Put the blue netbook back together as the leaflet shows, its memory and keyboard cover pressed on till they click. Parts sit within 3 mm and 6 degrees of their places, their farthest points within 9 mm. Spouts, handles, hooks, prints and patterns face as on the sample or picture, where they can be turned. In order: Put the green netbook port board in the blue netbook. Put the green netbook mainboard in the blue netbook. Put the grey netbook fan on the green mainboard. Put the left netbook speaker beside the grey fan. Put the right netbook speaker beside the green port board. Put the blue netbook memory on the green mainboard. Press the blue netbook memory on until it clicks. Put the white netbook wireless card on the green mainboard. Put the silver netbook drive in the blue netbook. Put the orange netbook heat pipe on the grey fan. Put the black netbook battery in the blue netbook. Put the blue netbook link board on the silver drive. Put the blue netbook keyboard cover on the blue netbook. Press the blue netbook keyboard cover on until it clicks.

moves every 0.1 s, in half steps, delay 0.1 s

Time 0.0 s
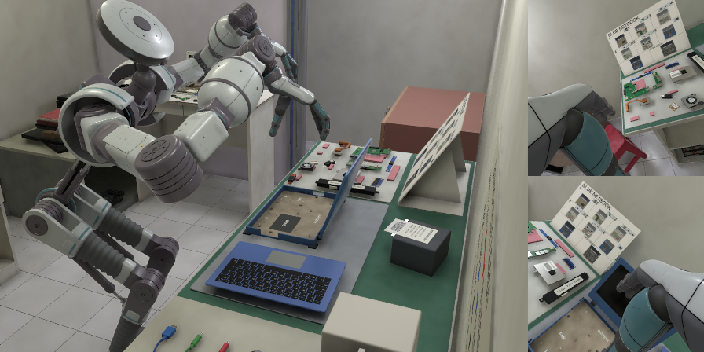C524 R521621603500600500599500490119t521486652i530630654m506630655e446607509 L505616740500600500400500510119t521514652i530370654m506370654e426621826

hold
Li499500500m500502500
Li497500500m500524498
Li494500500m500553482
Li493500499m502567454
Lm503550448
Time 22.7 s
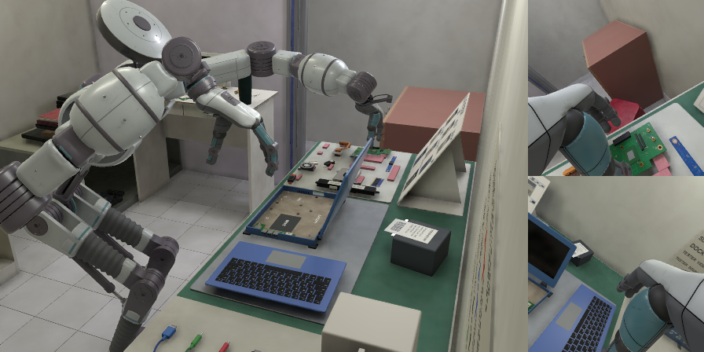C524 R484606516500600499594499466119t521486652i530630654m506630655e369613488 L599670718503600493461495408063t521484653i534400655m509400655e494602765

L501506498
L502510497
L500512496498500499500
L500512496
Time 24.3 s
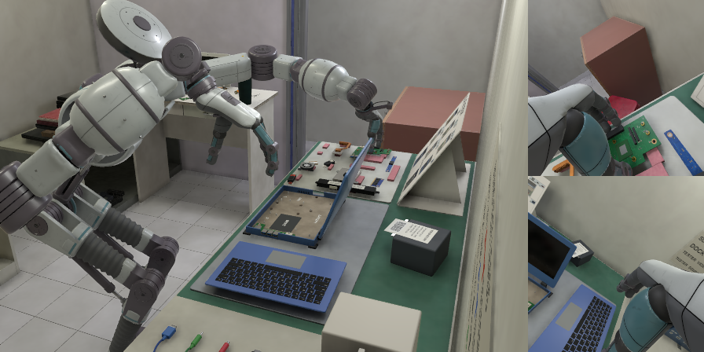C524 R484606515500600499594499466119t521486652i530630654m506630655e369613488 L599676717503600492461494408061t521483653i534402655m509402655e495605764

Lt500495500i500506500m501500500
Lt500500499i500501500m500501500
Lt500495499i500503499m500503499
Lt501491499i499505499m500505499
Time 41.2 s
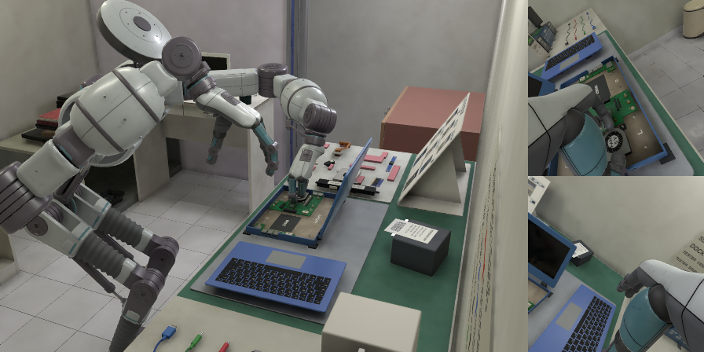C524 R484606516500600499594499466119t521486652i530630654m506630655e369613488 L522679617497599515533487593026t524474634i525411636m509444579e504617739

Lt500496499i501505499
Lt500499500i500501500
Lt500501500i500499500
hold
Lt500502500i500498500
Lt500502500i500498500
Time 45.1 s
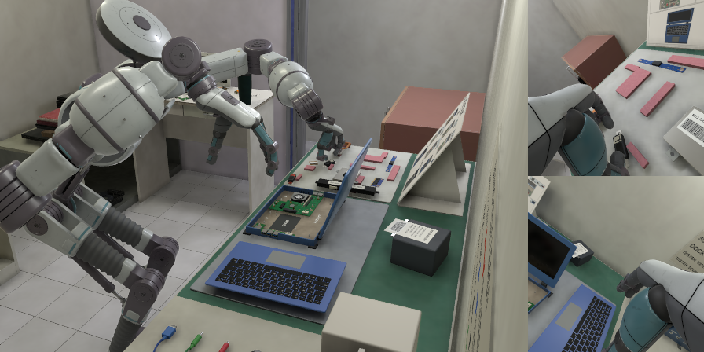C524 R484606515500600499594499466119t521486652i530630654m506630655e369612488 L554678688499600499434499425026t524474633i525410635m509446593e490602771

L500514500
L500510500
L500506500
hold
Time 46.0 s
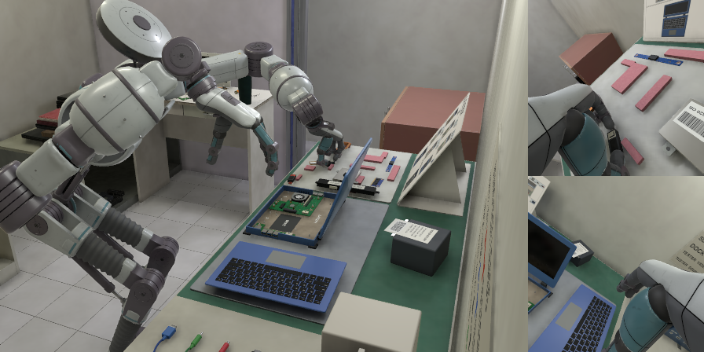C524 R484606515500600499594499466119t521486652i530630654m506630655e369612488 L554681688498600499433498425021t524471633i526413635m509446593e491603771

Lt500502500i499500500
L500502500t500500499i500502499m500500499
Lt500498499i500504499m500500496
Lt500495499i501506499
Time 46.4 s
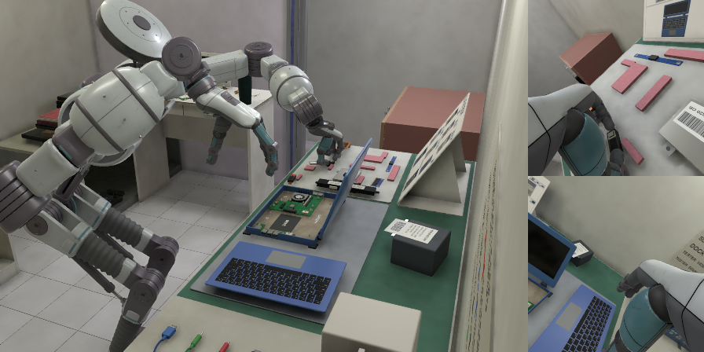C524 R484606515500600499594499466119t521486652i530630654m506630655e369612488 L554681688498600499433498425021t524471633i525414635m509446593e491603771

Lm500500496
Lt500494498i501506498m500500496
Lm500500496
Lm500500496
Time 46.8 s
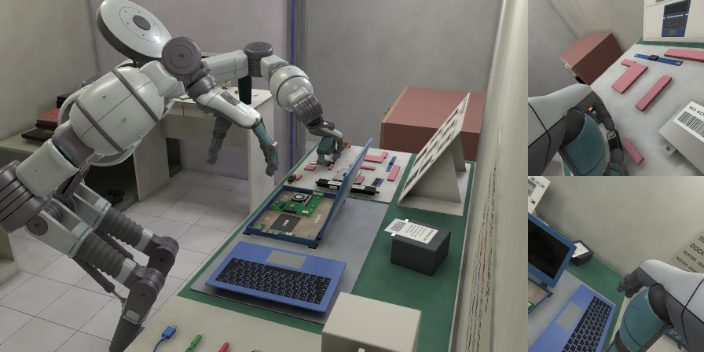C524 R484606515500600499594499466119t521486652i530630654m506630655e369612488 L554681688499600499433498425020t524471633i525414635m509446587e491603771

hold
Lm500500496
hold
L501490498500502500500m500500496
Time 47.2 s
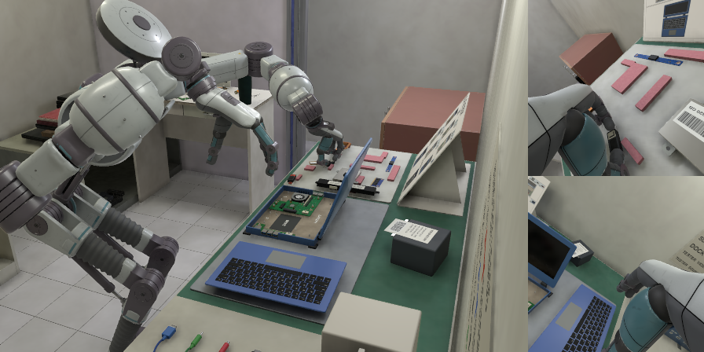C524 R484606515500600499594499466119t521486652i530630654m506630655e369612488 L554681688499600499433498425020t524471633i525414635m509446583e491603771

L499472497500504500500e495480504
L493460489500518500500m500499498e492470505
L481456473501534498500
L469462451501552498500
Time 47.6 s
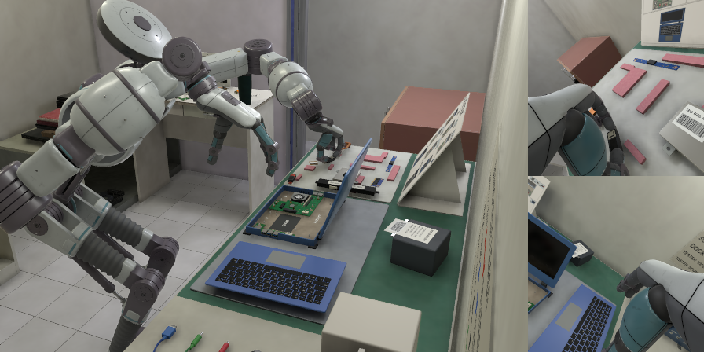C524 R484606516500600499594500466119t521486652i530630654m506630655e370613488 L553675686498600499427498432020t524470633i525414635m509445579e489599773

L460468434501570498500e486480515
L454480426502580501500e486488520
L452486425502586501500e486494520
L454494428502588501500e486502524
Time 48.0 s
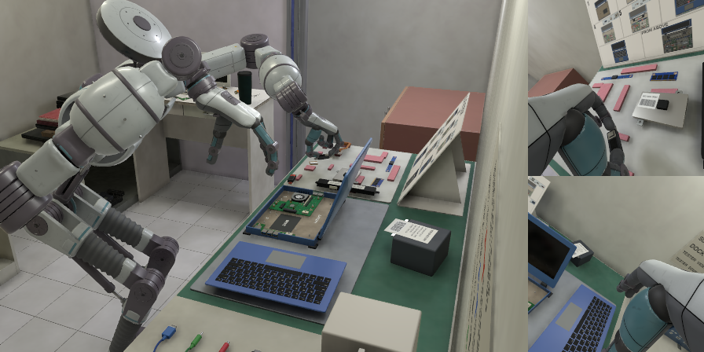C524 R484606515500600499594499466119t521486652i530630654m506630655e369613488 L544669671499600502402499479021t524470633i525414635m509445579e487595776

L458494430500588500500e487506522
L457498432501590503500e492508514
L457502432501590503500e496504507
L460500431500588504500e503502495
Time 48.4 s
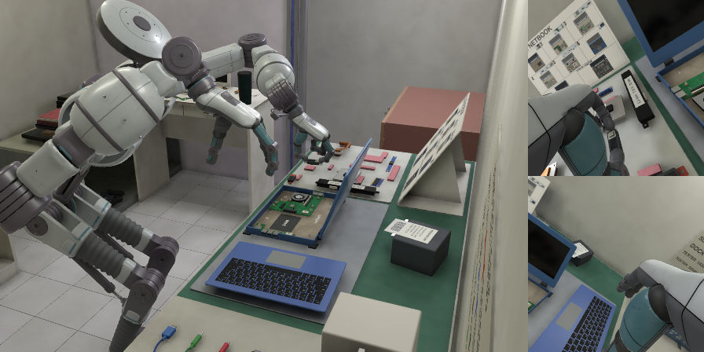C524 R484606516500600499594499466119t521486652i530630654m506630655e369613488 L535668657500600506410498544021t524470633i525414635m509445579e485595778

L460502431501588505500e511508486
L460502431501586505500e522514471
L460504431501582505500e528520461
L458504430500582507500e535526446
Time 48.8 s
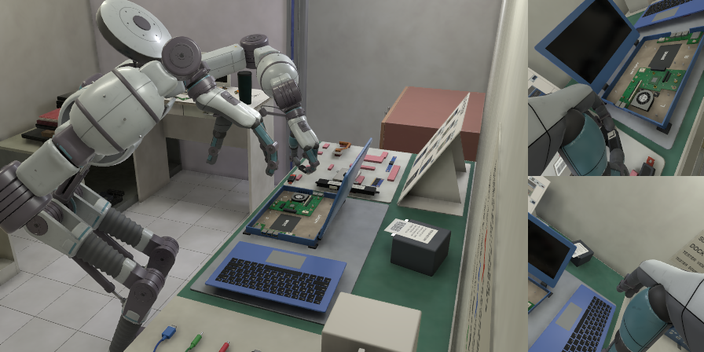C524 R484606516500600499594499466119t521486652i530630654m506630655e369613488 L526668642502600508455494589021t524470633i525414635m509445579e490597771

L455508424502582508500e542536430
L454510421502578508500e545542417
L454518426503570507500e543548414
L462526442501552505500e532540428
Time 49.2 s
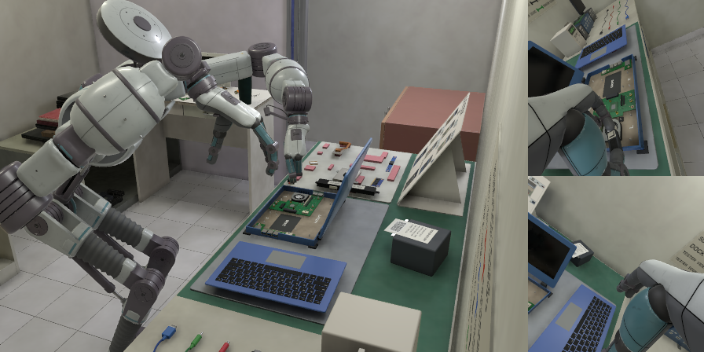C524 R484606515500600499594499466119t521486652i530630654m506630655e369613488 L516670626502600509513491599021t524470633i525414635m509445579e499605755

L481530470500528504500
L495524492501510503500
L499514502
L500502500500500500500
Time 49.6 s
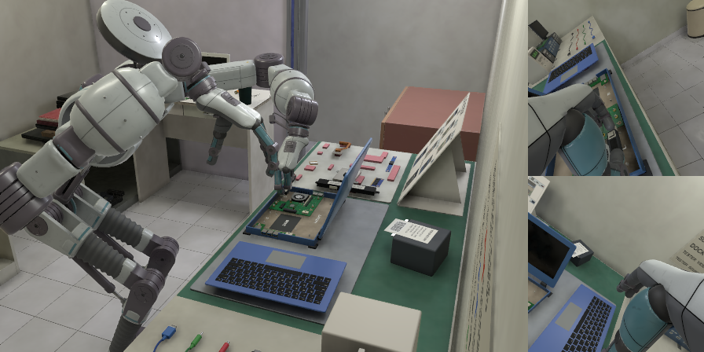C524 R484606516500600499594500466119t521486652i530630654m506630655e369613488 L512675620502600509532491594021t524470633i525414635m509445579e501610749

hold
hold
L499500502
L497500505501500503500
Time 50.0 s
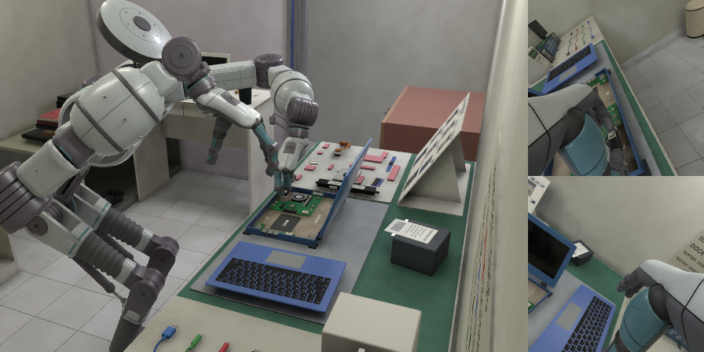C524 R484606515500600499594499466119t521486652i530630654m506630655e369613488 L512675620502600509532491594021t524470633i525414635m509445579e501610749

L497502505
L499508502
L500510500
L500512500
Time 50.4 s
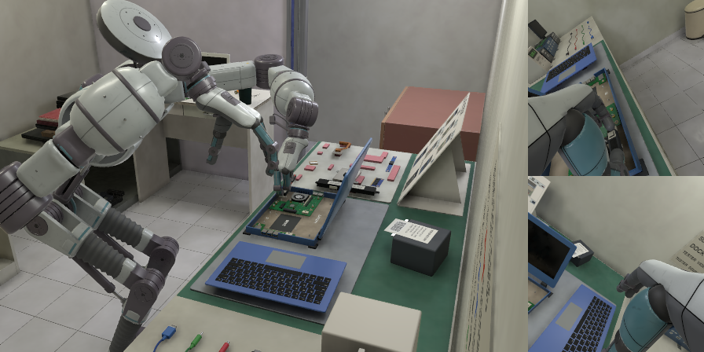C524 R484606516500600499594499466119t521486652i530630654m506630655e369613488 L511677621501600509532491594021t524470633i525414635m509445579e501611749

L500512500
L500512500
L500508500
L500506500
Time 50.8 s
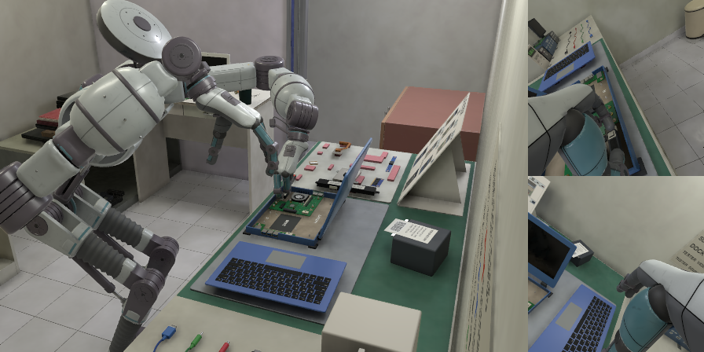C524 R484606516500600499594499466119t521486652i530630654m506630655e369613488 L511679621500600509532491594021t524470633i525414635m509445579e501612749

L500506500
hold
L500504500
hold
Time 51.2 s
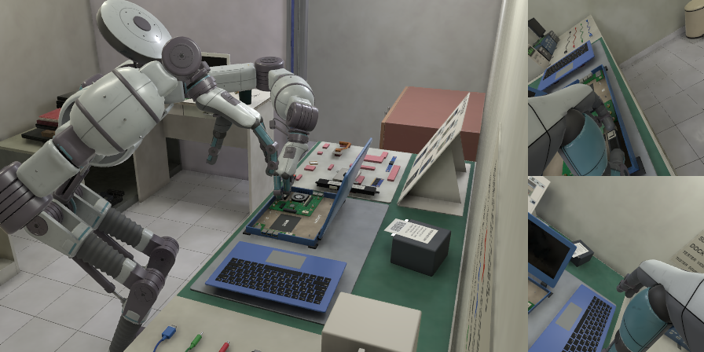C524 R484606516500600499594499466119t521486652i530630654m506630655e369613488 L511680621501600509532491594021t524470633i525414635m509445579e501613750

L500500500
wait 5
Lt501496499m500499499
Lt500498499i500502499m500499500
Lt500501500i500499500m500501500
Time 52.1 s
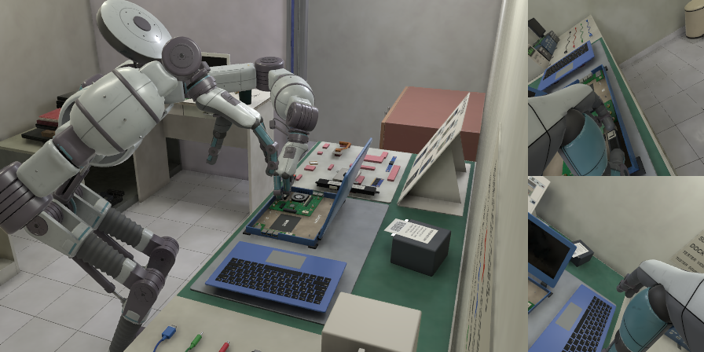C524 R484606515500600499594499466119t521486652i530630654m506630655e369613488 L511680621500600509532491594021t525471634i525414635m509444579e501613750

Lm500501501
Li500499500
Lt500502500i500498500
Lt500502500
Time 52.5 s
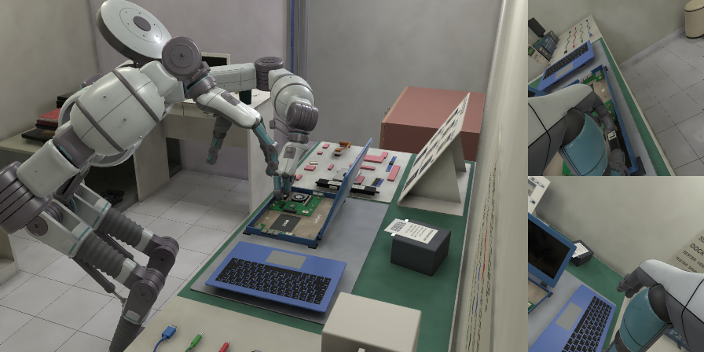C524 R484606515500600499594499466119t521486652i530630654m506630655e369613488 L511680621501600509532491594023t524472633i525413635m509445579e501613749

Lt500503500i500498500
hold
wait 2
L502488501500496500500
L502474501500490500500t500502501i500499500
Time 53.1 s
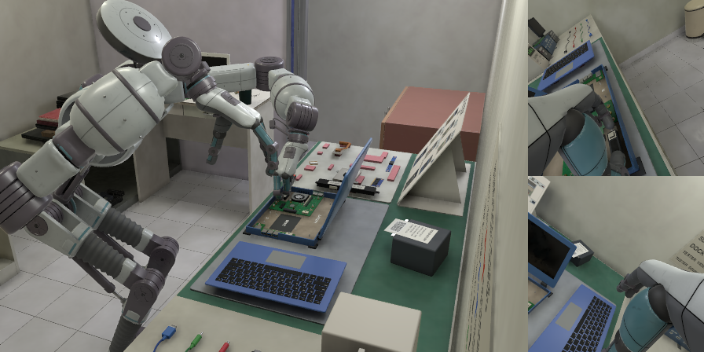C524 R484606515500600499594499466119t521486652i530630654m506630655e369613488 L511679621500600510531491595026t524474633i525411635m509445579e501612750

L502466508499468497500t500503500i499497500m500501504
L502468520498442496500t500502500i499497500m500500507e477442549
L502472527497430493500m500501509
L504480528497430493500m500500508
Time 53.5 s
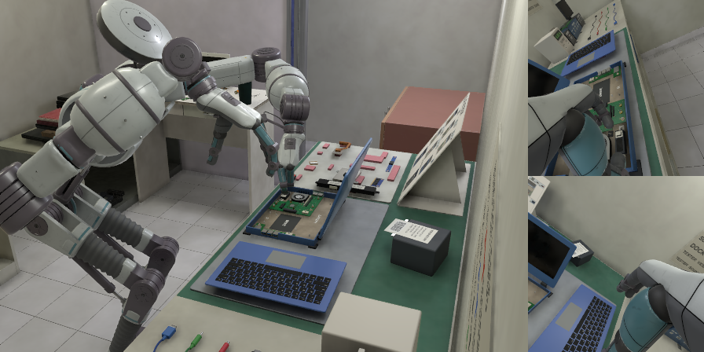C524 R484606516500600499594499466119t521486652i530630654m506630655e369613488 L512672625500600509495491599029t524476633i524408635m509446586e497601757

L504490528497430493500m500500506e479474539
L506494529496430495500m500499504e487524537
L506496529496428495500e496546523
L508496530499422495500
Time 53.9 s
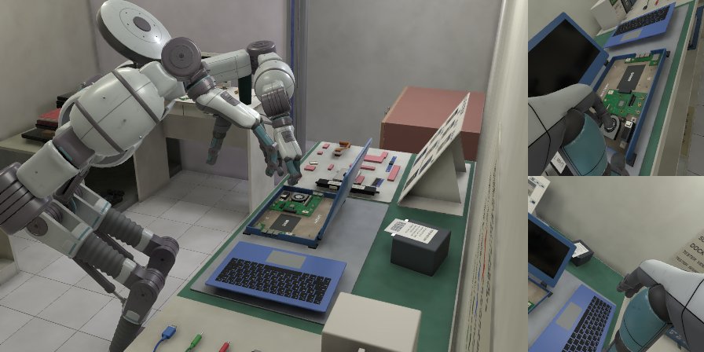C524 R484606515500600499594499466119t521486652i530630654m506630655e369613488 L513670631499600506445494583029t524476633i524408635m509446592e494603765

L505498531499418495500
L506496529500416493500e511490474
L506500529500416496500e516484458
L506502529500416496500e520490447
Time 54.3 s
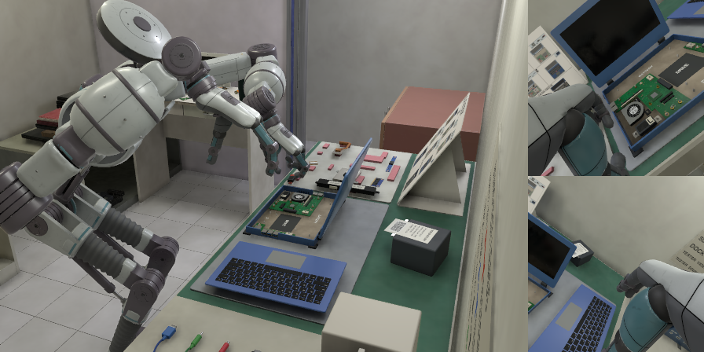C524 R484606515500600499594499466119t521486652i530630654m506630655e369613488 L515670637499600504406498535029t524476633i524408635m509445592e496602761

L506502529500416496500e520476440
L503504530502416497500e521476438
L505502531502416497500e519478434
Re498502499 L505504531503416499500e511446432
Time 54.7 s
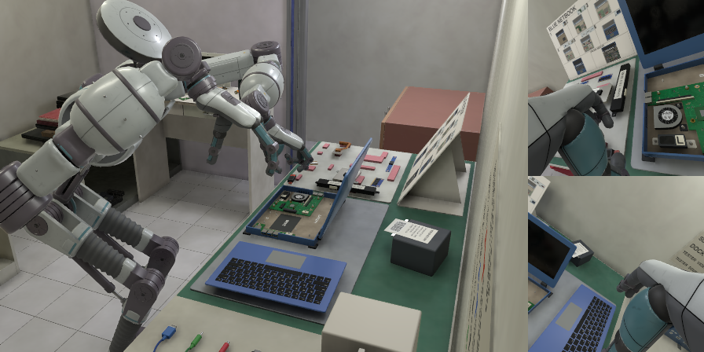C524 R484606515500600499594500466119t521486652i530630654m506630655e369613488 L516670644500600501404501473029t524476633i524408635m509445592e499598750

L505502531502416501500e499406427
L505504534502414501500e493404430
L507506535503416499500e491422437
L507512535502420501500e493446449
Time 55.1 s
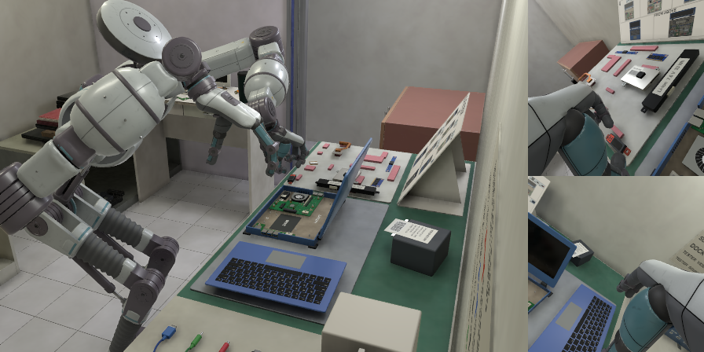C524 R484606515500600499594499466119t521486652i530630654m506630655e369613488 L518671651501600500439501421029t524476633i524408635m509445593e498580737

L505520531501428503500e496466465
L504524521501448503500e501490475
L501524510502468501500e506508483
L499514502502486501500e506512494
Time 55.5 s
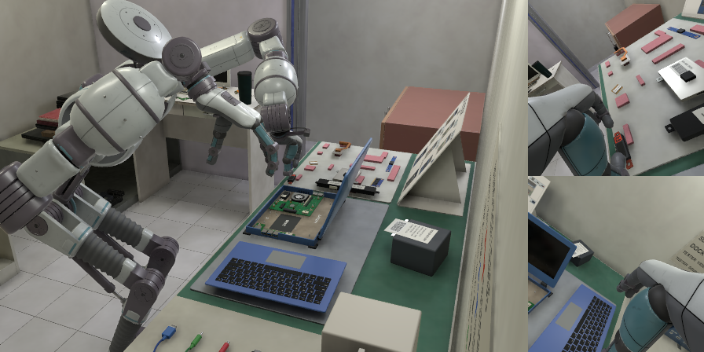C524 R484606516500600499594499466119t521486652i530630654m506630655e369613488 L519676656500600500475500403029t524476633i524408635m509445593e498577732

Le503506499
hold
hold
L500512500
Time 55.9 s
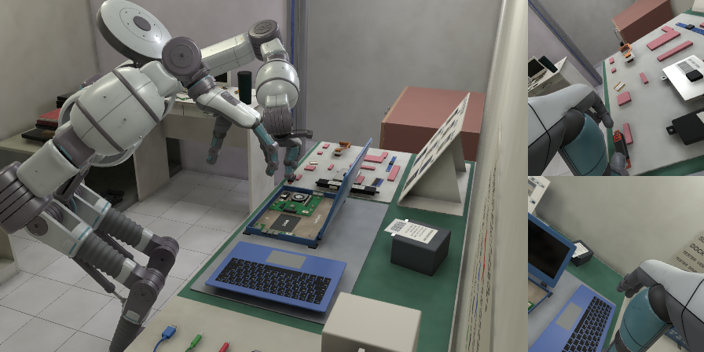C524 R484606516500600499594499466119t521486652i530630654m506630655e369613488 L519676656500600500476500403029t524476633i524408635m509445593e499578731

L502524501
L502524501
L500514500
L500508500
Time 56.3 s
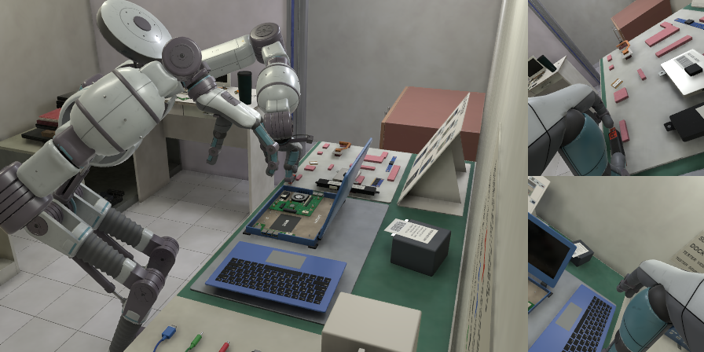C524 R484606515500600499594500466119t521486652i530630654m506630655e369613488 L519680656500600500476500403029t524476633i524408635m509445593e500581731

L500506500
L500504500
hold
Lt499498500i500502500
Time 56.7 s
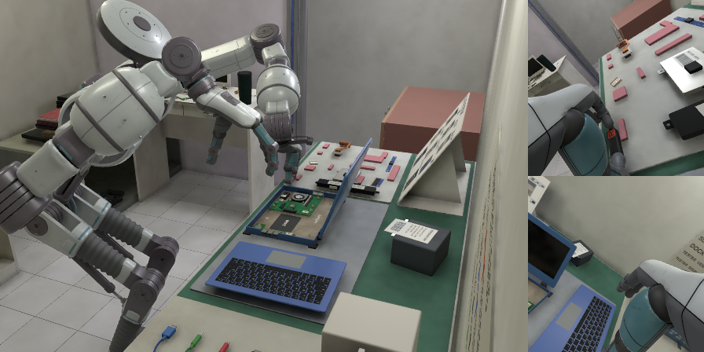C524 R484606515500600499594499466119t521486652i530630654m506630655e369613488 L519681656500600500476500403029t524476633i524408635m509445593e500581731

Lt500495500i501505500
hold
Lt500495500i500505500
Lt500501500i500501500
Lt500499499i500502499m500500499
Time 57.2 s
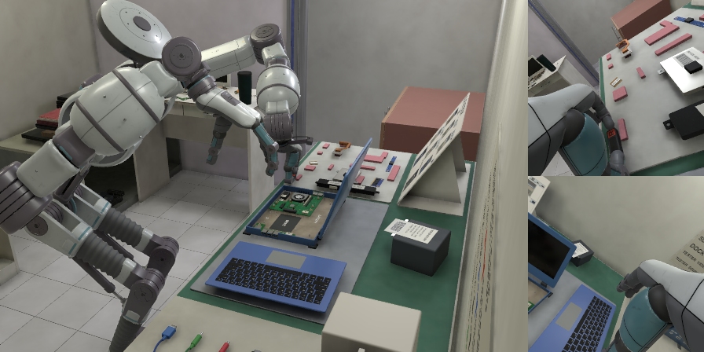C524 R484606515500600499594499466119t521486652i530630654m506630655e369613488 L519681656500600500476500403023t524473634i525412635m509445593e500581731

L500502500t500498499i500503499m500500496
Lt500496499i500504499
Lm500500496
Li501505499m500500496
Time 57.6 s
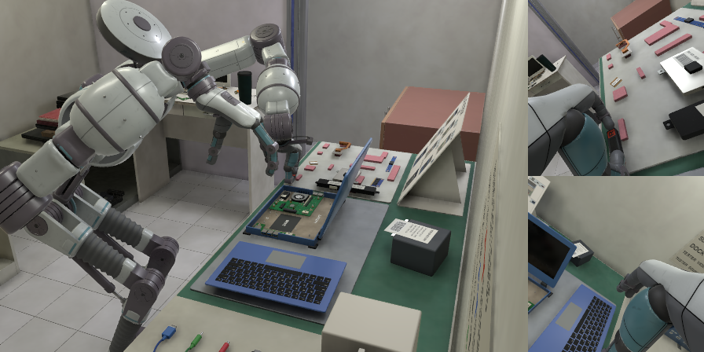C524 R484606515500600499594499466119t521486652i530630654m506630655e369613488 L519681656500600500476500403023t524473633i525412635m509445589e500581731

Lt501495499m500500496
L500498500i501506498m500500496
L500484500502504501500
L499468495500512500500t500494498i501507498m500500496
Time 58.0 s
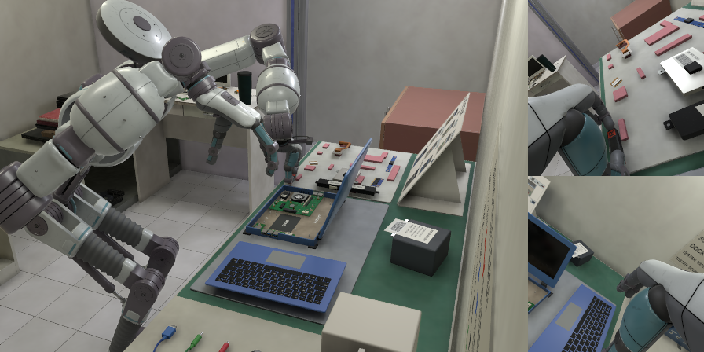C524 R484606515500600499594500466119t521486652i530630654m506630655e369613488 L519680656500600501475501403023t525473634i525413635m509445584e500580731

L495458478500530500500e488466500
L489458461500552500500i501506498m500500496e487462490
L481468442500570500500e489466491
L479476434499582502500e490474497
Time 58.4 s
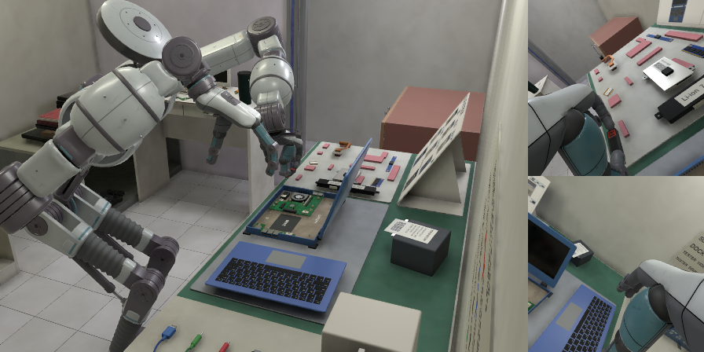C524 R484606515500600499594499466119t521486652i530630654m506630655e369613488 L516672648500600501442500418023t524473634i525413635m509445580e497573729

L480486432499586502500e492482505
L481490435497588501500e492486514
L480494437497590501500e493494526
L480496439496590500500e496506535
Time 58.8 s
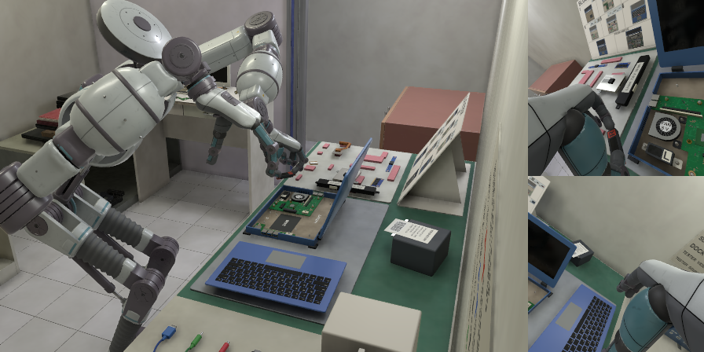C524 R484606515500600499594500466119t521486652i530630654m506630655e369613488 L512669634499600502404499471023t524473634i525413635m509445579e496570731

L482498440496588500500e497510540
L484500441496588502500e498514543
L484500441496590502500e499522544
L484500441495590501500e501524538
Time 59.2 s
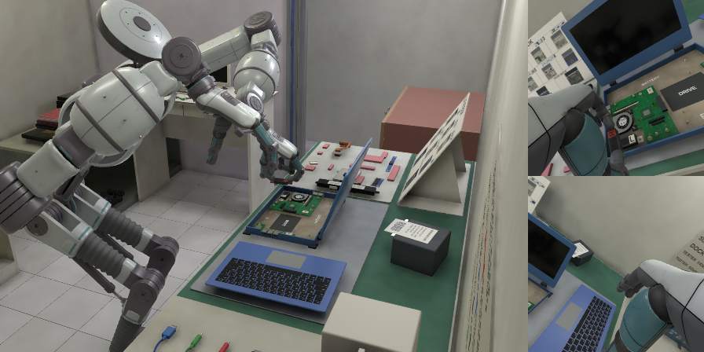C524 R484606515500600499594499466119t521486652i530630654m506630655e369613488 L508669621499600503407498537023t524473634i525413635m509445579e495572738

L483502443495588501500e502522527
L483502443496586502500e506522513
L484502446496578502500e504506493
L488502451495570504500e502496480
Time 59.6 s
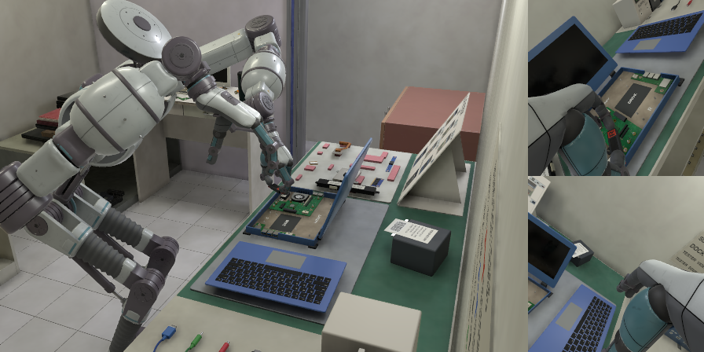C524 R484606516500600499594499466119t521486652i530630654m506630655e369613488 L504669608500600502447498585023t524473634i525413635m509445579e496574739

L489502452495564504500
L489504449496560502500e526562483
L488506451496558502500e538610483
L488510451498560503500e538624472
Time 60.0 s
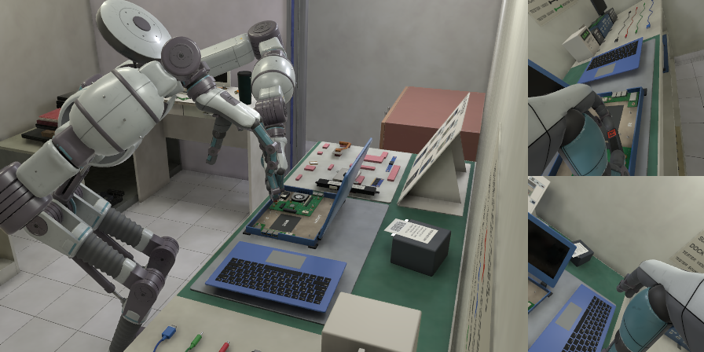C524 R484606515500600499594499466119t521486652i530630654m506630655e369613488 L501670598499600501492499600023t524473634i525413635m509445579e501586734

L486516445499562502500e532612451
L484522446499556502500e523588439
L488528465499536502500e513562454
L495528485500518500500e506536478
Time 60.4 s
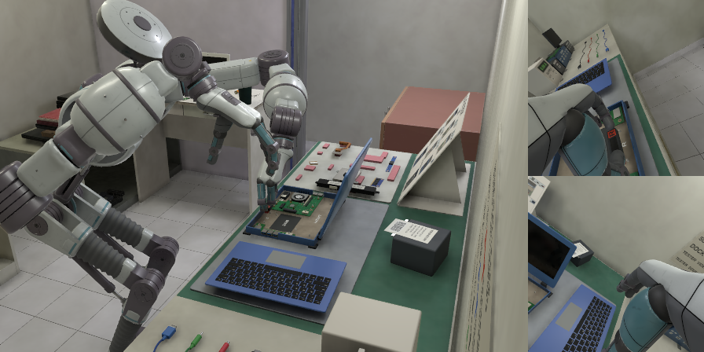C524 R484607515500600499594500466119t521486652i530630654m506630655e369613488 L498674587498600501530499596023t524473634i525413635m509445579e506605723

L499516497498506499500e502518492
L502504501e500502500
hold
hold
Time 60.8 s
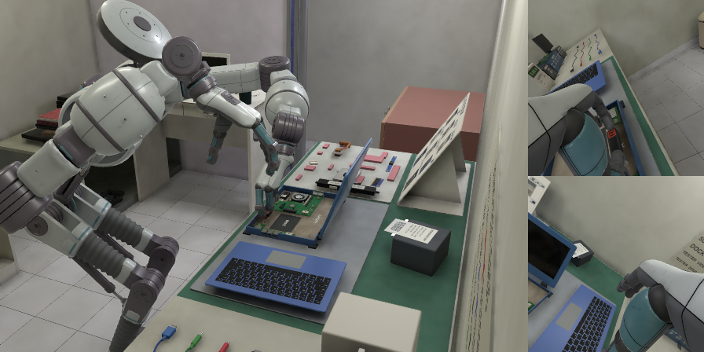C524 R484606516500600499594499466119t521486652i530630654m506630655e369613488 L498676587499600500532500595023t524473634i525413635m509445579e506607722

L498500499501500503500
L499500502503502511500
L498502503505502515500
L499508502
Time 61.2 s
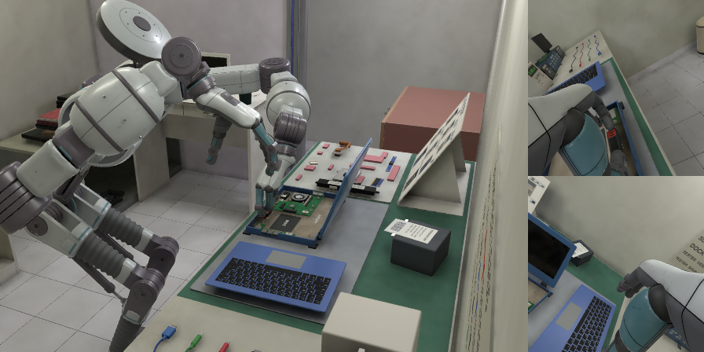C524 R484606516500600499594499466119t521486652i530630654m506630655e369613488 L497677587492600503533500594023t524473634i525413635m509445579e506610722

L500510500
L497510501
L500510500
L500512500
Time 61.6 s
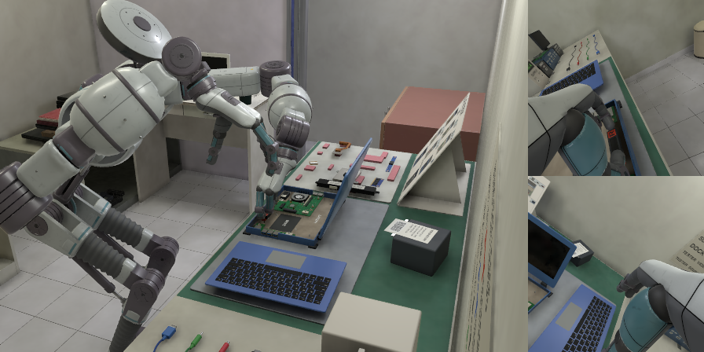C524 R484606515500600499594499466119t521486652i530630654m506630655e369613488 L497679587491600503533500594023t524473634i525413635m509445579e506611721

L500510500
L500508500
L500506500
L500506500
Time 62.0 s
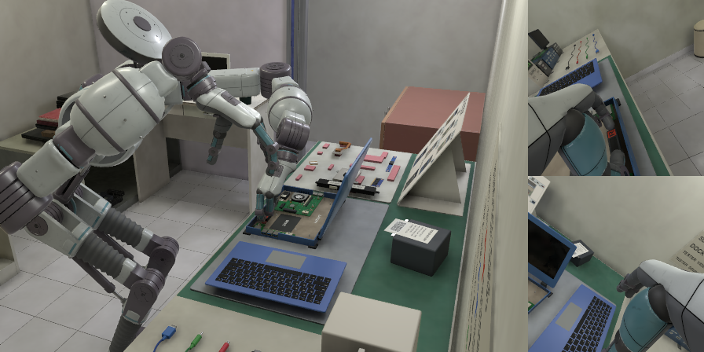C524 R484606515500600499594499466119t521486652i530630654m506630655e369613488 L497680587491600503533500594023t524472634i525412635m509445579e506612721

hold
L500500500
hold
hold
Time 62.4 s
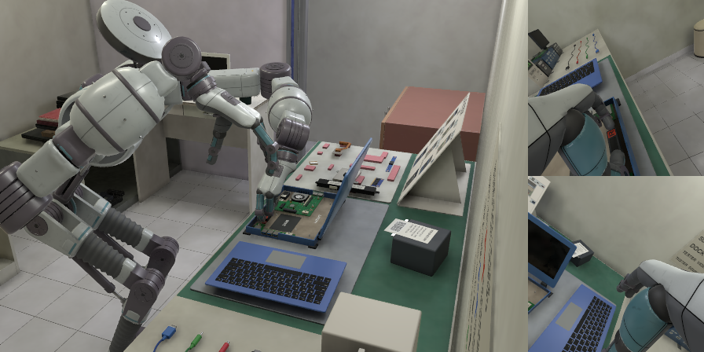C524 R484606515500600499594499466119t521486652i530630654m506630655e369613488 L497680587491600503533500594023t524472633i525412635m509445579e506613721

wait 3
Lm500499499
Lt500497499i500503499m500499500
Lt500501500i500500501m500501500
Li500499500m500501501
hold
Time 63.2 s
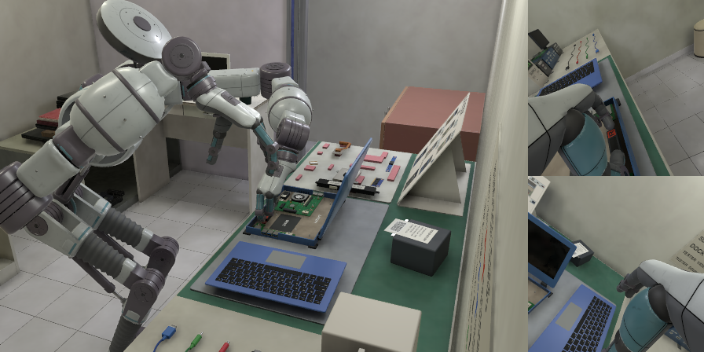C524 R484606515500600499594499466119t521486652i530630654m506630655e369613488 L497680587491600503533500594024t524473633i525412636m509445579e506612721

Lt500502500i500498500
Lt500503500i500497500m500500502
Lt500502500m500501507
Li499498500m500500507
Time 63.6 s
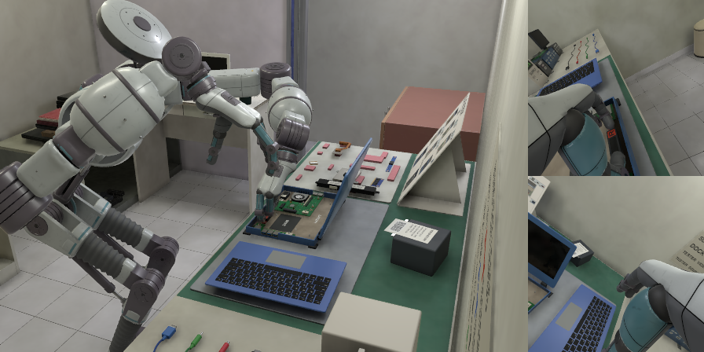C524 R484606515500600499594499466119t521486652i530630654m506630655e369613488 L497680587491600503533500594028t524475633i525409635m509446582e506613721

Lm500500508
Lm500500506
L502492501
L502476501500498500500t500499500i500501500m500500504
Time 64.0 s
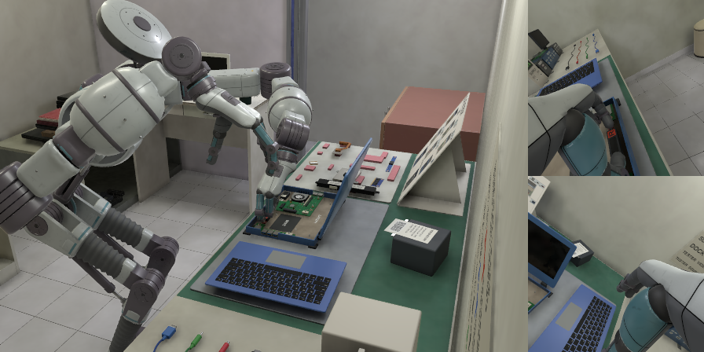C524 R484606515500600499594499466119t521486652i530630654m506630655e369613488 L497680587491600503533500594028t524476633i524409635m509446590e506612721

L512464514500492500500t500496500i500504500
L529460534501486498500t500492500i501508500
L552468557501476498500t500490500i501510500e490462559
L572478578504466498500t500490500i501511500e484460581
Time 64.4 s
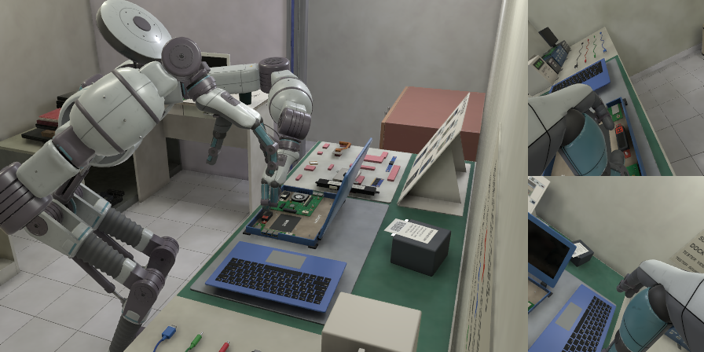C524 R484606515500600499594499466119t521486652i530630654m506630655e369613488 L504672594492600503523499597017t524469634i525416635m509446593e505606729

L584488590502458497500t500493500i501505500e479466590
L590494591502454497500t500495500i501504500e474464590
L592498588502452497500t500506499i500502499m500500499e473458577
L594500584503448495500t500504498i500505498m500500497
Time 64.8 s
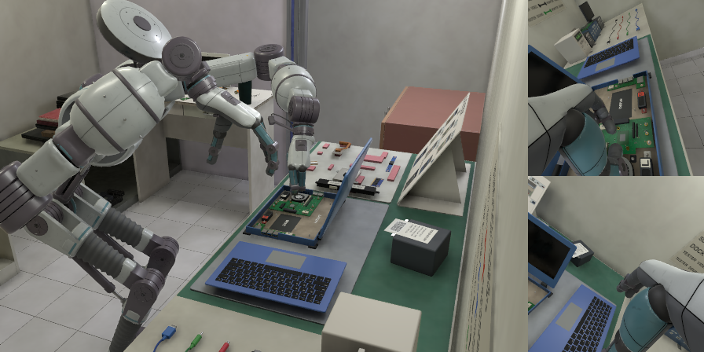C524 R484606516500600499594499466119t521486652i530630654m506630655e369613488 L523671614493600502489497599008t524462634i526422635m509446593e500598748

L597498579501446494500t500502500i500501500m500499500
L603500573501446494500t500497501e477466542
L608500569503444495500t500496501m500500502e484468523
L610500566503444495500t500500499m500500501e487470513
